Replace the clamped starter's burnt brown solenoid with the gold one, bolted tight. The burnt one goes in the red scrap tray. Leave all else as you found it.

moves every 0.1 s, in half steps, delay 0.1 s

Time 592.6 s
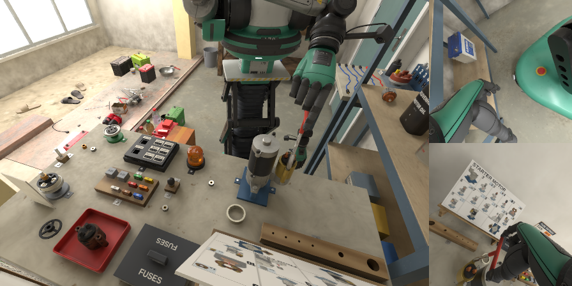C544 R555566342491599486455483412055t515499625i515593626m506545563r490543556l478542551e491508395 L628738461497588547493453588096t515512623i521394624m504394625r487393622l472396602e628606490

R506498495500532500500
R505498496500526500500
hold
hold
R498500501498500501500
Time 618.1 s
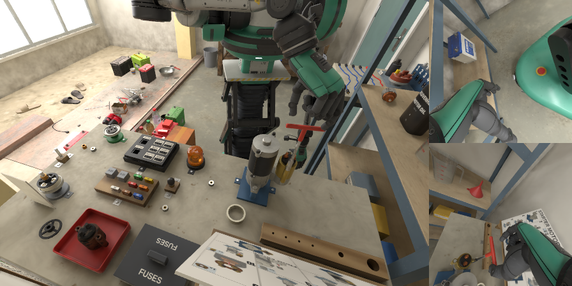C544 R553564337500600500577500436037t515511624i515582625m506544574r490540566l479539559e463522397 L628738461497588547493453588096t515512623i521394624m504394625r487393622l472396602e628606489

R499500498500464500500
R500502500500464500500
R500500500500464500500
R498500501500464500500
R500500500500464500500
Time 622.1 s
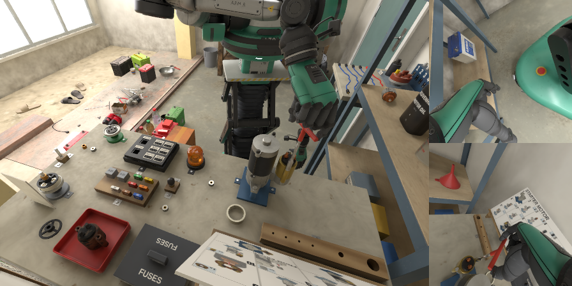C544 R553570337500600500534500406038t511510624i516583626m506544574r490540566l479539559e467517397 L628738461497588547493453588096t515512623i521394624m504394625r487393622l472396602e628606490

R499496498500528500500t513503500
R499496498500526500500t514504500
R498496501500526500500t514504500
R498496501500526500500t515505500
R500496500500526500500t515505500
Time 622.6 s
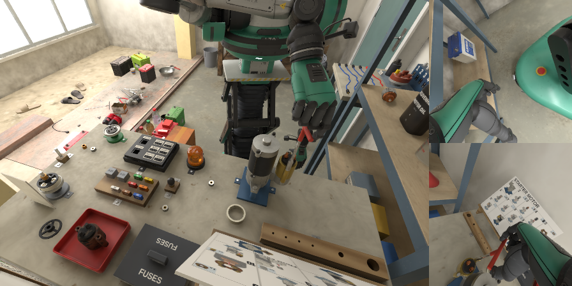C544 R553570337500600500514500401038t512510624i515582625m506544574r490540566l479539559e471515396 L628738461497588547493453588096t515512623i521394624m504394625r487393622l472396602e628606490

R500496500500526500500t515505500
R498496501500528500500t515505500
R498498501500528500500t516505500i495499500
R500498500500526500500t516505500
R500496500500526500500t516505500e526486498
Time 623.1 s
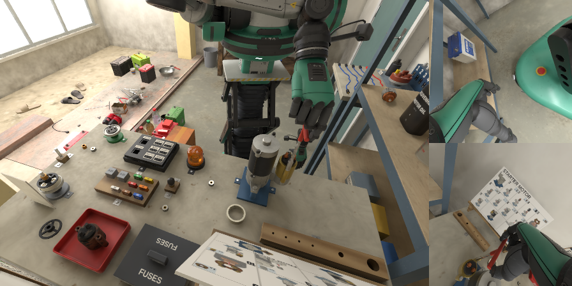C544 R553570337500600500494500400038t513511624i515583626m506544574r490540566l479539559e475514395 L628738461497588547493453588096t515512623i521394624m504394625r487393622l472396602e628606490

R500498500500528500500t517506499
R498498501500528500500
R498498501500528500500
R500498500500528500500t517506499i495498498
R500498500500528500500
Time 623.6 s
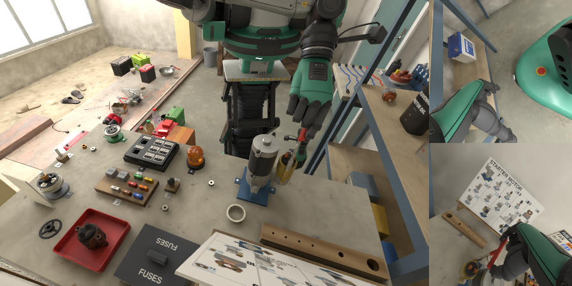C544 R553570337500600500474500403037t514511624i515583626m506544574r490540566l479539559e480512394 L628738461497588547493453588096t515512623i521394624m504394625r487393622l472396602e628606490

R500498500500528500500t517506499
R500496500500528500500t518506499i496498499
R498496501501528502500
R497498500500528500500
R500498500500528500500t518507500i495497500
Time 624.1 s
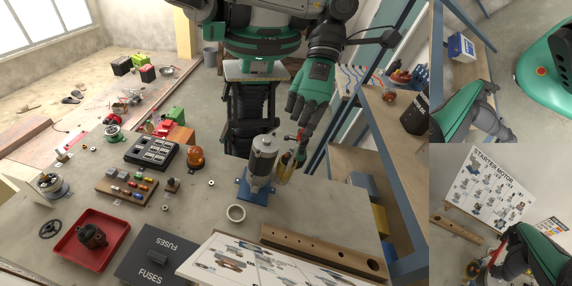C544 R553570337500600500455500410037t514511624i515583625m506544574r490540566l479539559e485513393 L628738461497588547493453588096t515512623i521394624m504394625r487393622l472396602e628606490

R498496501500530500500
R498498501500530500500t519507500e530494500
R499498498500528500500
R498498501501528502500t519507499
R498498501501530502500
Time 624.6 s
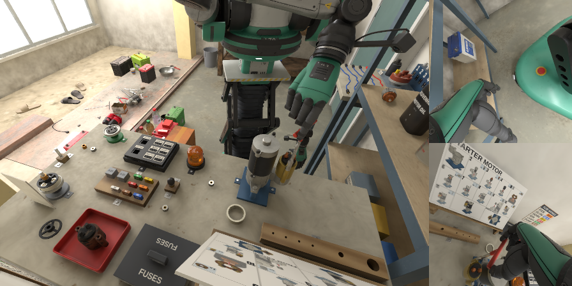C544 R553570337500600500439500421038t514511625i515583626m506544574r490540566l479539559e491512393 L628738461497588547493453588096t515512623i521394624m504394625r487393622l472396602e628606490

R498500501500530500500
R498500501500498500500
R498498501500488500500
Ri496496499
Rt515507498i497496499
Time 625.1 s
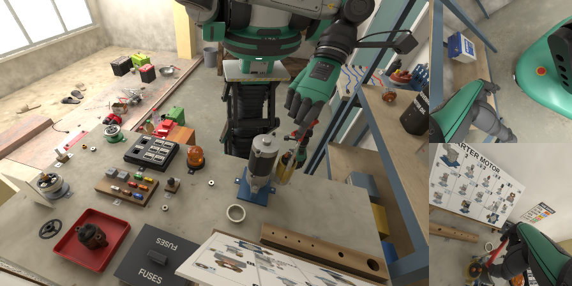C544 R553570337500600500438500421037t518511625i514583625m506544574r490540566l479539559e491513393 L628738461497588547493453588096t515512623i521394624m504394625r487393622l472396602e628606490

Rt514507498
R500498500500504500500t514505499i497499500
R500496500500492500500t514498499i497506500
R502496499500478500500t514490500i497514500
R502490499500472500500t513481500i497521498
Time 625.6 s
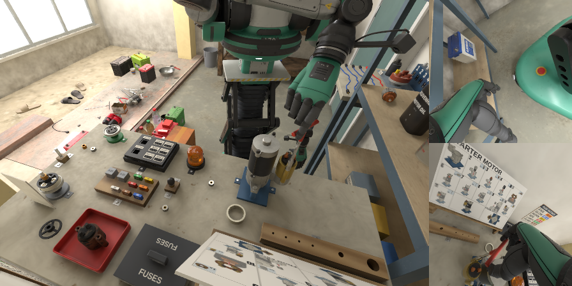C544 R553570337500600500446500416043t523508625i512588626m506544574r490540566l479539559e489513393 L628738461497588547493453588096t515512623i521394624m504394625r487393622l472396602e628606490

R503482500499474498500t509478498i499521496
R503472500500484500500t500482495i502512497e486484508
R501470502t490493498i504503500
R500478500t487500500i504498501
R500492500500504500500t489503501
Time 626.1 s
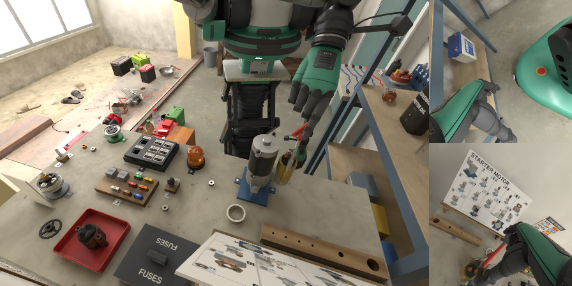C544 R553564337500600500457500410074t522486622i515606623m506544574r490540566l479539559e485510394 L628738461497588547493453588096t515512623i521394624m504394625r487393622l472396602e628606490

R500498500500528500500
R500500500500554500500t497501500
R500502500500566500500
R500502500500566500500t499500500e562506498
R501500502500544500500
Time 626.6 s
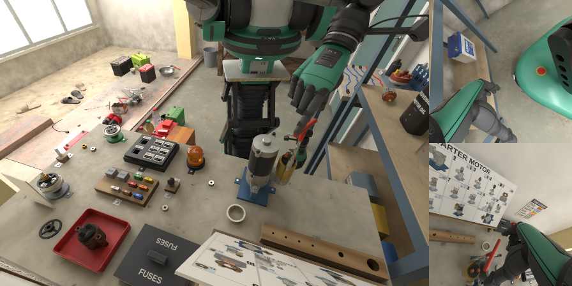C544 R553564337500600500422500437069t516488623i516601625m506544574r490540566l479539559e497511393 L628738461497588547493453588096t515512623i521394624m504394625r487393622l472396602e628606490

R501498502500518500500
R498498501
R497502500
R499510498
R500516500
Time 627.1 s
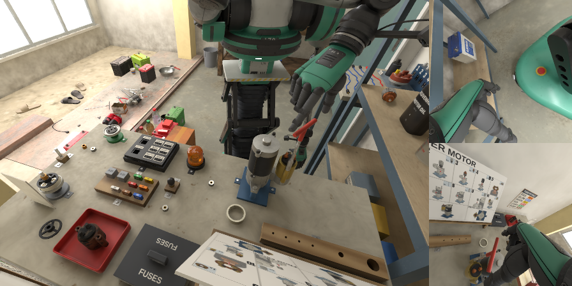C544 R553564337500600500417500444070t515488623i516601625m506544574r490540566l479539559e500512393 L628738461497588547493453588096t515512623i521394624m504394625r487393622l472396602e628606490

R501514502
hold
hold
hold
hold
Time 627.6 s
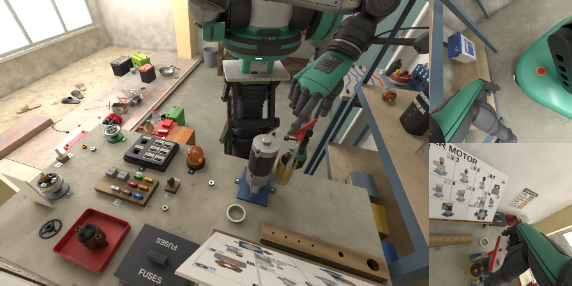C544 R553566337500600500417500444070t515488623i516601625m506544574r490540566l479539559e500512393 L628738461497588547493453588096t515512623i521394624m504394625r487393622l472396602e628606490

hold
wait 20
R499506498500494500500
R499512498501488502500
R499514498501486502500
R500512500500488500500
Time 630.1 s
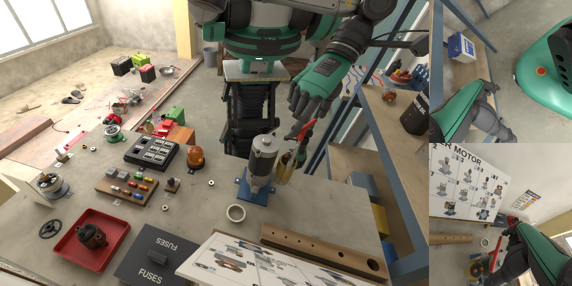C544 R553568337499600500421500438070t515488623i516602625m506544574r490540566l479539559e498513392 L628738461497588547493453588096t515512623i521394624m504394625r487393622l472396602e628606490

R500508500500492500500
hold
hold
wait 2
Rt500512502i500495501
Rt500517502i500489501
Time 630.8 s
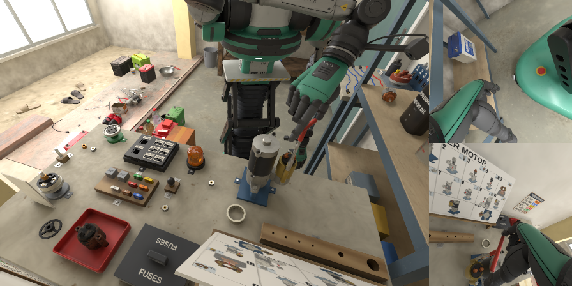C544 R553569337499600500424500435067t515490623i516600626m506544574r490540566l479539559e497513392 L628738461497588547493453588096t515512623i521394624m504394625r487393622l472396602e628606490

Rt499516501i499490500
Rt499501500i499500499
Rt500510502i500494502m500500498r500501499l500500499
R498498501t501521501i501481503m500500497r500500497l501500497
Rt502529500i502471502m500500497
